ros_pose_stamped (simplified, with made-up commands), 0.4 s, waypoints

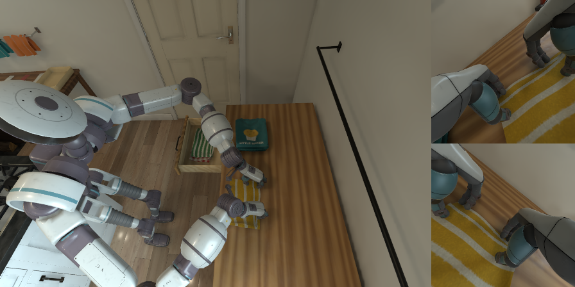R 798 -82 804, -5 0 -100, 99 12 -5, 40, tips 22 27 154, 30 88 154, 6 88 155. L 803 83 804, -2 0 -100, -99 13 2, 40, tips 21 -28 153, 30 -88 155, 5 -88 155. Base. Camera 764 -411 1886, -14 57 -81, 99 8 -12
right_pose: {position: {x: 0.7984, y: -0.0824, z: 0.8039}, orientation: {x: -0.662, y: -0.749, z: 0.016, w: 0.019}}
right_gripper: {position: 0.0405}
right_thumb: {thumb_x: 0.0215, thumb_y: 0.0273, thumb_z: 0.1535}
right_index: {index_x: 0.0297, index_y: 0.0881, index_z: 0.1542}
right_middle: {middle_x: 0.0058, middle_y: 0.0884, middle_z: 0.1546}
left_pose: {position: {x: 0.8029, y: 0.0829, z: 0.8039}, orientation: {x: 0.661, y: -0.750, z: -0.009, w: 0.008}}
left_gripper: {position: 0.0403}
left_thumb: {thumb_x: 0.0213, thumb_y: -0.0277, thumb_z: 0.1530}
left_index: {index_x: 0.0297, index_y: -0.0884, index_z: 0.1546}
left_middle: {middle_x: 0.0055, middle_y: -0.0884, middle_z: 0.1546}
base: {forward: 0.0000, left: 0.0000, turn_left: 0.000}

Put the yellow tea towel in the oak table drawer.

right_pose: {position: {x: 0.8006, y: -0.0820, z: 0.8020}, orientation: {x: -0.662, y: -0.749, z: 0.015, w: 0.019}}
right_gripper: {position: 0.0324}
right_thumb: {thumb_x: 0.0217, thumb_y: 0.0314, thumb_z: 0.1535}
right_index: {index_x: 0.0296, index_y: 0.0854, index_z: 0.1547}
right_middle: {middle_x: 0.0058, middle_y: 0.0843, middle_z: 0.1546}
left_pose: {position: {x: 0.8064, y: 0.0827, z: 0.8029}, orientation: {x: 0.661, y: -0.750, z: -0.010, w: 0.009}}
left_gripper: {position: 0.0173}
left_thumb: {thumb_x: 0.0224, thumb_y: -0.0457, thumb_z: 0.1490}
left_index: {index_x: 0.0297, index_y: -0.0762, index_z: 0.1516}
left_middle: {middle_x: 0.0055, middle_y: -0.0811, middle_z: 0.1525}
